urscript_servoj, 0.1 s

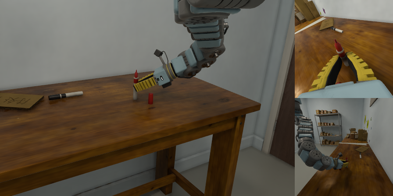R joints 12 25 18 -5 67 -29 56, 756 -201 57, 54 69 -48, 79 -62 -1, 12. Torso joints 215. Camera -146 342 414, 78 -52 -36, -54 -84 4
servoj([0.2152, 0.4440, 0.3206, -0.0884, 1.1756, -0.5067, 0.9846])
rq_move(222)
set_torso([0.215])

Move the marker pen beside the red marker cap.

servoj([0.2176, 0.4422, 0.3177, -0.0878, 1.1797, -0.5051, 0.9839])
rq_move(238)
